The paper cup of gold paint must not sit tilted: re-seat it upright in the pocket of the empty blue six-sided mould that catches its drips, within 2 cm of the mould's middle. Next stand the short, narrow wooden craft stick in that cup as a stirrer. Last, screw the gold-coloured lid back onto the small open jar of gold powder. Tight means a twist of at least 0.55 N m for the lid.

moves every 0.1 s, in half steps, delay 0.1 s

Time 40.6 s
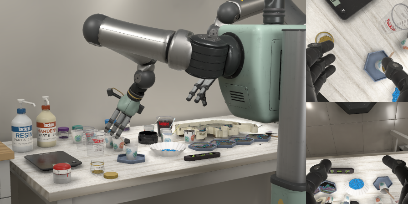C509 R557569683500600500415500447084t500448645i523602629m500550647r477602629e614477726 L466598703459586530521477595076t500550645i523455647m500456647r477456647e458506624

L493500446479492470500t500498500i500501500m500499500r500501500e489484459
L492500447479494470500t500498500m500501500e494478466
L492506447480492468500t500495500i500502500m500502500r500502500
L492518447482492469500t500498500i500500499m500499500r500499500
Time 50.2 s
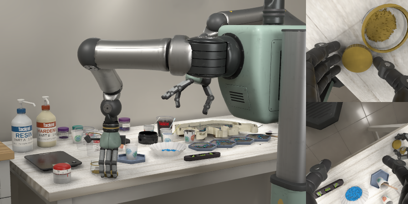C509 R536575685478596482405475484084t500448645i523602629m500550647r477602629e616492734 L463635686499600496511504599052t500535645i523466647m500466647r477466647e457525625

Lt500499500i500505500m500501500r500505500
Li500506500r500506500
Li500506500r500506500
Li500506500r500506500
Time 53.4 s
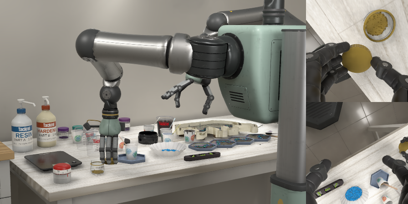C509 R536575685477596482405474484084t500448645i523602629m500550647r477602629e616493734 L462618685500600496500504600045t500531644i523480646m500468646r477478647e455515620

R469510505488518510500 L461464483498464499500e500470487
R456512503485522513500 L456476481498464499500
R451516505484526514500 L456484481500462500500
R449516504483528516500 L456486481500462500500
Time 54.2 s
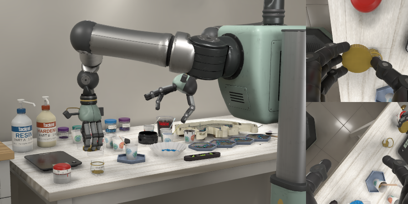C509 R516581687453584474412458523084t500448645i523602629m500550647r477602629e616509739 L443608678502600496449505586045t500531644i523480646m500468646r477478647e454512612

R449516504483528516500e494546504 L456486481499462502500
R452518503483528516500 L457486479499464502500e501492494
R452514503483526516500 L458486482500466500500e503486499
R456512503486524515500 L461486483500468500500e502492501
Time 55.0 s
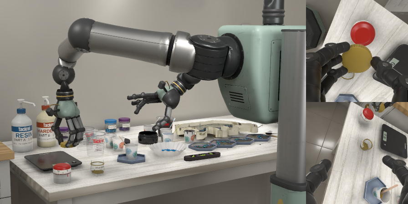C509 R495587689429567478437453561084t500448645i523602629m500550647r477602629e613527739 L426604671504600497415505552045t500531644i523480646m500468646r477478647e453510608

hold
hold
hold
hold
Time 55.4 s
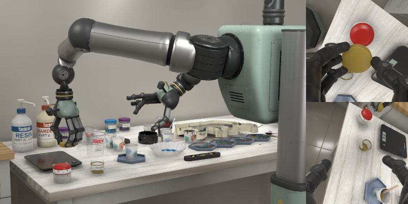C509 R495587689428567479437453562084t500448645i523602629m500550647r477602629e612527739 L426604671503600497415504552045t500531644i523480646m500468646r477478647e453510608

hold
hold
R504496500
hold
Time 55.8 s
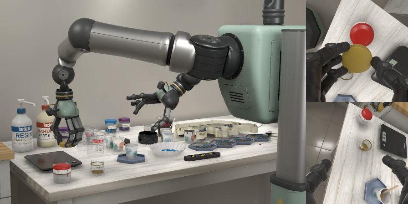C509 R495587689428567478437453562084t500448645i523602629m500550647r477602629e612527739 L426604671503600497415504552045t500531644i523480646m500468646r477478647e453510608

hold
hold
R491502500496506503500 L503498499501492498500
R478508500492512507500 L503498499502486501500
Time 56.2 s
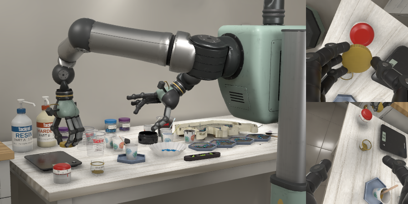C509 R495587689428567479437453562084t500448645i523602629m500550647r477602629e613527739 L426604671503600497415504552045t500531644i523480646m500468646r477478647e453510608

R462514501490518511500 L504498497502478501500
R447516503487522514500 L504496497500472500500
R441518502484526514500 L503496499500468500500
R440518504483528516500e468554478 L502498501500466500500
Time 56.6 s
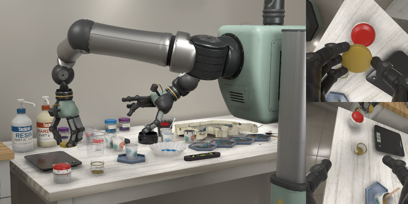C509 R484590690421559484451455575084t500448645i523602629m500550647r477602629e607538736 L426604671504600498406504535045t500531644i523480646m500468646r477478647e453511607

R437518505482530518500e468552475 L503498499500466500500
R438518503482530518500 L503498499500466500500t500474492m500516496r500516495
R439518501483528516500 L504498497500466500500e502494505
R438520503483528516500 L504496497500466500500
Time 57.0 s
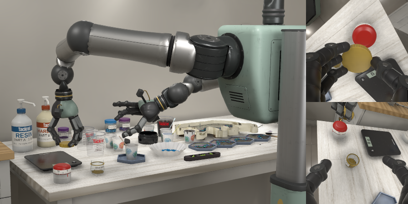C509 R472594691413548494472460587084t500448645i523602629m500550647r477602629e602547732 L426604671504600499401504513045t500531644i523480646m500468646r477478647e453512606

R441522502482530518500 L504496500500466500500
R445526502482530518500 L503498499500466500500
R457534501483528516500e463548448 L503498499500468500500
R473542500486524515500e470544452 L504498497500470500500
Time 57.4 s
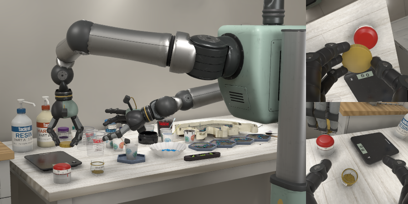C509 R458599692408538507495471596084t500448645i523602629m500550647r477602629e593560722 L426604671504600500401504486045t500531644i523480646m500469646r477478647e453512606

R489538499489520513500e482540460 L504498497500478500500
R501528498494514508500 L504496500500486500500
R504514497
R504506500499502502500 L504498500500498500500
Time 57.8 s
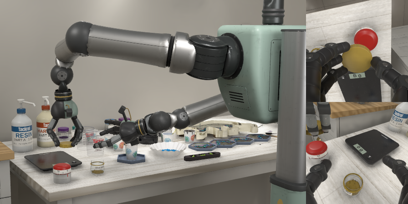C509 R454607692407531518512479597084t500448645i523602629m500550647r477602629e590568714 L426604671504600501405504469045t500532644i523480646m500469646r477478647e452512605

L503498499
hold
R503498499
R500512500
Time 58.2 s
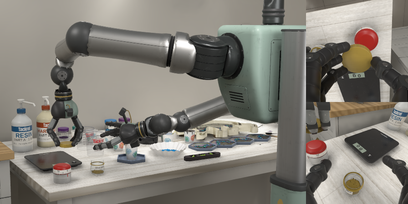C509 R454608692407531518513480597084t500448645i523602629m500550647r477602629e590568713 L426604671504600501405504468045t500532644i523480646m500469646r477478647e452512605

R499530502
R498546504e491516478
R498554504e488518474
R501554503e489520472
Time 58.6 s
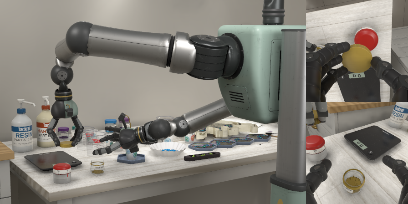C509 R453616693407531518513480597084t500448645i523602629m500550647r477602629e588572709 L426604671504600501405504469045t500532644i523480646m500469646r477478647e452512605

R503550499e491520473
R503546499e491520473
R503544499t500502500m500498500e492520471
R503538499t500505500m500495500e491516473
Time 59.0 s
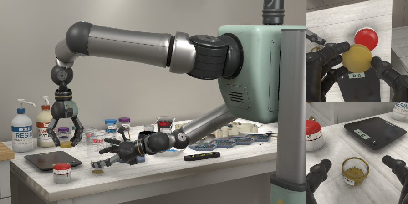C509 R453628693407531518512480597084t500448645i523602629m500550647r477602629e587576704 L426604671504600501405504469045t500532644i523480646m500469646r477478647e452513605

R504532500t500509500m500491500e492512476 L504498500
R503516499t500511500m500489500e494508484 L514500509
Rt500509500m500489500e495502493 L525500521
Rt500506500m500495500 L541502535
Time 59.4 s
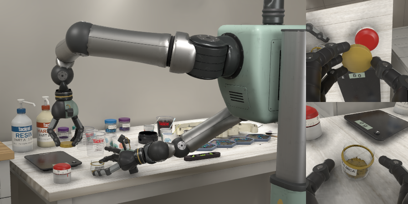C509 R452633693407531518513480597069t500455645i523602629m500542647r477602629e586578701 L426604671504600501405505469045t500532644i523480646m500469646r477478647e452512605

R504498500m500495500 L551504545e508498539
Rt500504500 L560504554e510498547
Rt500505500 L563504558502498501500e511504550
Rt500501500 L559506553e511508546
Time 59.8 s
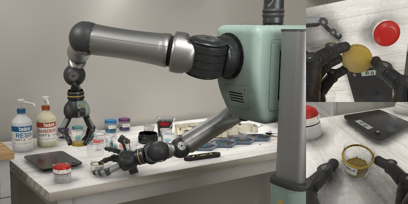C509 R453633693407531518513480597056t500461645i523602629m500535647r477602629e586578701 L436605681504600501405504469045t500532644i523480646m500469646r477478647e454512612

Rt500506499i500498502m500490498r500498502 L555504547e513504546
Rt500501500i500501500m500499500r500501500 L541504534e514494540
Rt500504500i500500501m500496500r500500501 L529500523e512490530
Rt500501501i500500499m500504501r500500499 L515498510e508492520
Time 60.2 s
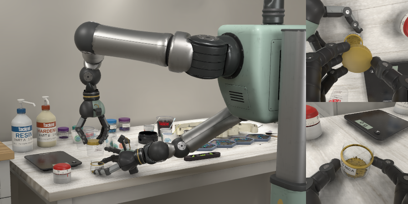C509 R453633693407531518513480597048t500465645i523603629m500530646r477603629e586578701 L448607692504600501405504468045t500532644i523480646m500469646r477478647e457511622

hold
Ri500501499r500501499
Rt500502500m500498500 L503498499
Rt500505500m500495500
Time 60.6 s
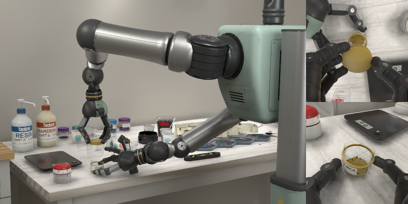C509 R453633693407531518513480597050t500465645i523603629m500533647r477603629e586578701 L449607693504600502405504468045t500532644i523480646m500469646r477478647e457510622

Rt500506500m500495500
Rt500501500m500499500
Rt500510497i500497503m500484495r500497503
Rt500520494i500494505m500469489r500494505
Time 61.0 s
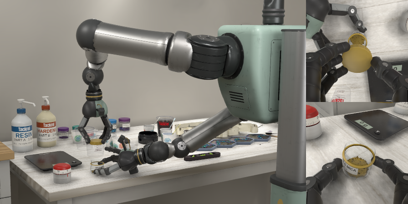C509 R453633693407531518513480597046t500468646i523603629m500532647r477603629e586578701 L449607693504600502405504468045t500532644i523480646m500469646r477478647e457510622

Rt500527490i500494505m500460483r500494505
Ri500494505r500494505
Rt500527490i500494505m500461483r500494505
Ri500493505r500493505
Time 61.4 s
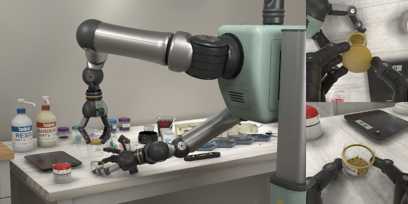C509 R453633693407531518513480597042t500470645i523597634m500529646r477597634e586578701 L449607693504600502405504468045t500532644i523480646m500469646r477478647e457510622

Ri500493505m500460483r500493505
L503500499
Ri500495503r500495503 L504514500i500511497r500516494
L504532500
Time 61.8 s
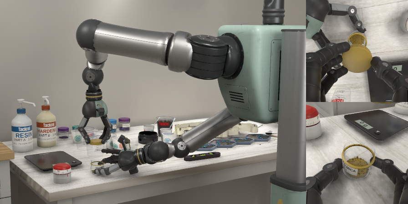C509 R453633693407531518513480597042t500470645i523589640m500529646r477589640e586578701 L449607693504600502405504468045t500532644i523480646m500469646r477478647e457511622

L504544500
Ri500497502r500497502 L505548498
L505542498
L504532500
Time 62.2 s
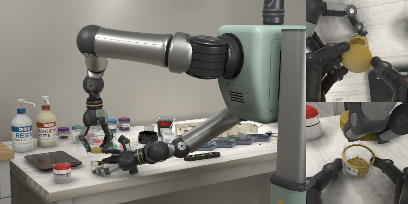C509 R453633693407531518513480597042t500470645i523585642m500529646r477585642e586578701 L449617693504600502405504468045t500532644i523480646m500469646r477478646e457517624

Ri500500499r500500499 L503526499
L503522499500502500500
Ri500499500r500500499 L503514499500512500500
Ri500496502r500496502 L503508499500522500500
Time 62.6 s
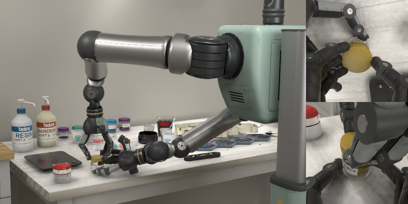C509 R453633693407531518513480597042t500470645i523583642m500529646r477583642e586578701 L450623693504600502405505470045t500532644i523480646m500469646r477479646e457519625

Ri500495503r500494503 L503506499499530502500
L503504499499534502500
L504506497500538500500
L502508496500544500500
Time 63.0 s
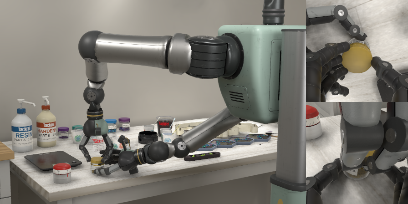C509 R453633693407531518513480597042t500470645i523579645m500529646r477579645e586578701 L450624694504600501401504489045t500532644i523480646m500469646r477479646e458519627

L501508498500566500500
R502498501500500500500 L502506496499590502500
L504506497499602502500e507504517
L504506497499604502500
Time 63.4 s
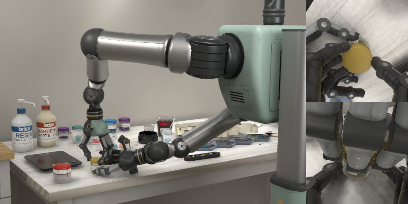C509 R453633693407531518513481597042t500470645i523579645m500529646r477578645e586578701 L449625694503600499411504546045t500532644i523480646m500469646r477479646e459517630

L504506497500606500500e506506514
L504506497498606499500e504510511
L504506497499604502500e505510512
L504506497499606502500e502510505
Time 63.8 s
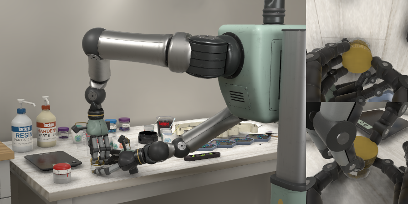C509 R453633693407531518513481597042t500470645i523579645m500529646r477578645e586578701 L449625694502600497461504592045t500532644i523480646m500469646r477479646e460517631

L504506497499606502500
L504504495499606502500e501504503
L504504495497606501500
L504506495498600499500e501508503
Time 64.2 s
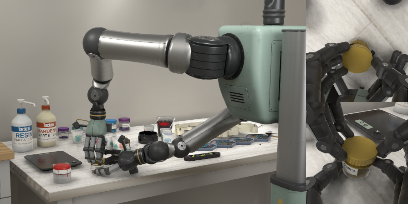C509 R453633693407531518513481597042t500470645i523579645m500529646r477578645e586578701 L449625694497600497547504588045t500532644i523480646m500469646r477479646e460516631

L504504495500584500500
L503504495500562500500
L503504495499534502500
hold
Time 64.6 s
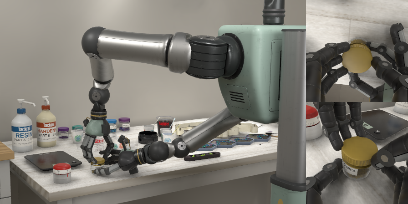C509 R453633693407531518513481597042t500470645i523579645m500529646r477578645e586578701 L450625694496600499585504553045t500532644i523480646m500469646r477479646e459516630

L502504496498502499500
L502504496
hold
hold
